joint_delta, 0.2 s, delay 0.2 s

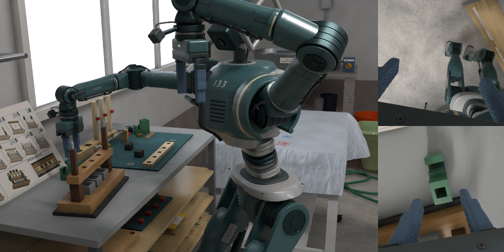R joints 91 54 -95 81 -89 86 63, 521 -351 110, -1 0 -100, -59 -81 1, 51. L joints -6 124 45 109 -43 107 -137, 299 297 419, 0 0 -100, 0 -100 0, 110. Torso joints 406. Base. Camera 645 1243 613, -33 -91 -26, -94 34 -2

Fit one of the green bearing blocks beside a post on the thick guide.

R488499498499494486498500 L500501500500500500500500 B500500500
